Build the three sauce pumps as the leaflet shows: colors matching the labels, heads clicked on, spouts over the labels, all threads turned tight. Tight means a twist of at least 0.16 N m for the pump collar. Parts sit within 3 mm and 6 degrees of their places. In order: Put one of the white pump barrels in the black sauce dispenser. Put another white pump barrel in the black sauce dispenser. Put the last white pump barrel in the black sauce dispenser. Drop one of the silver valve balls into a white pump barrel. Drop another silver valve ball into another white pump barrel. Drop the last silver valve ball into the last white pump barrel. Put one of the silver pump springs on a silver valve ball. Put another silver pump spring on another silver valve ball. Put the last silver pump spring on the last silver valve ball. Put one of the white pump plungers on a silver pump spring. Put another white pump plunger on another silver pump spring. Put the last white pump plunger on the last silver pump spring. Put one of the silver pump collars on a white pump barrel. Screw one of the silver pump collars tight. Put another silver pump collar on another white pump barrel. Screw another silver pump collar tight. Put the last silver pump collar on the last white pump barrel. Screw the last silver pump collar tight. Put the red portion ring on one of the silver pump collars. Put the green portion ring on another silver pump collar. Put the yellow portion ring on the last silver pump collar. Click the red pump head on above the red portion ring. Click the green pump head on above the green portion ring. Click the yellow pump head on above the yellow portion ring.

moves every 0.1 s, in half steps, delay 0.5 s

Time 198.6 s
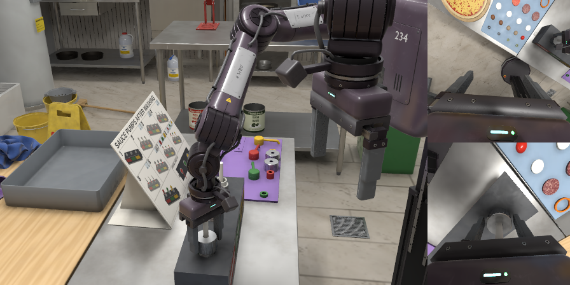C525 R493664465500600500427500432061e523555523 L542575389500600500469500595110e618502396

R503498502500508500500
R503498502500544500500
R503498502500582500500
R503498502500600500490
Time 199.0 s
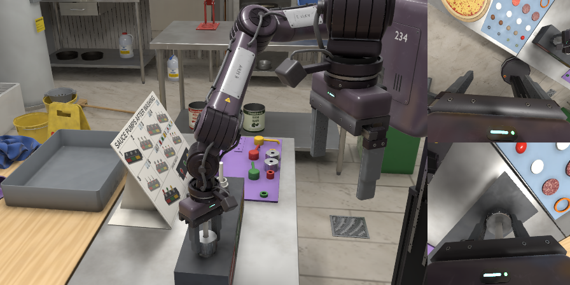C525 R493664465500600500427500432050e522555523 L542575389500600500469500595110e618502396

R503498502500604500500
R503498502500604500500
R503498502500602500500
R502496504500602500500
